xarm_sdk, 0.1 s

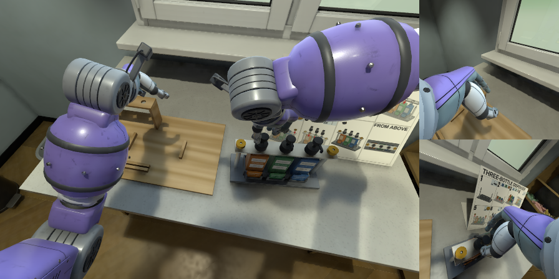R 441 -117 198, 0 0 -100, 63 -78 0, 37, tips 14 21 125, 24 73 125, 6 73 126, -10 41 60. L 539 157 242, 44 -44 -78, -71 -71 0, 26, tips 15 -19 124, 15 -76 126, 6 -44 74, -10 -41 66. Base. Head 3 54. Camera 148 4 573, 58 3 -81, 5 -100 0
right.set_servo_cartesian([440.9, -117.2, 197.8, -179.9, -0.2, 38.9])
right.set_gripper_position(331)
right.move_thumb(14.3, 20.6, 124.8)
right.move_index(24.0, 72.9, 125.5)
right.move_middle(6.0, 73.2, 125.7)
right.move_ring(-9.8, 40.9, 59.7)
left.set_servo_cartesian([538.6, 157.4, 241.7, -179.9, -39.0, -45.1])
left.set_gripper_position(230)
left.move_thumb(14.9, -18.6, 124.3)
left.move_index(14.9, -75.5, 125.9)
left.move_middle(6.2, -43.7, 73.8)
left.move_ring(-9.8, -40.5, 66.1)
base.move(0.0, 0.0, 0.0)
head.move(2.9, 54.3)

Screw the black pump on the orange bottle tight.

right.set_servo_cartesian([441.0, -118.2, 202.7, -179.9, 0.0, 64.2])
right.set_gripper_position(340)
right.move_thumb(14.4, 19.8, 124.8)
right.move_index(23.9, 73.4, 125.5)
right.move_middle(5.9, 73.8, 125.6)
right.move_ring(-9.8, 39.9, 65.1)
left.set_servo_cartesian([538.5, 157.1, 242.1, -179.9, -39.0, -45.2])
left.set_gripper_position(231)
left.move_thumb(15.1, -18.7, 124.3)
left.move_index(14.9, -75.2, 125.9)
left.move_middle(6.1, -43.8, 74.1)
left.move_ring(-9.8, -40.4, 65.4)
base.move(0.0, -0.1, 0.0)
head.move(2.8, 54.2)
